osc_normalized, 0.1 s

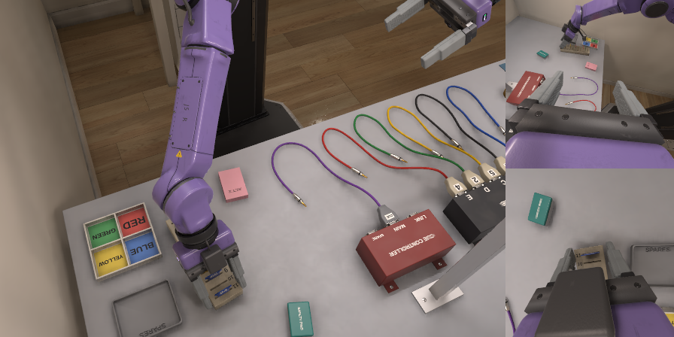R 700 -420 47, 50 4 -86, 8 -100 0, 60. L 544 32 321, -5 -87 -48, -100 4 5, 94. Camera 941 -494 780, -50 28 -82, 47 88 1

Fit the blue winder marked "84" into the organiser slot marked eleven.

[-0.004, 0.003, 0.007, 0.000, 0.000, 0.000, -0.28, 0.000, 0.000, 0.000, 0.000, 0.000, 0.000, -1.00]
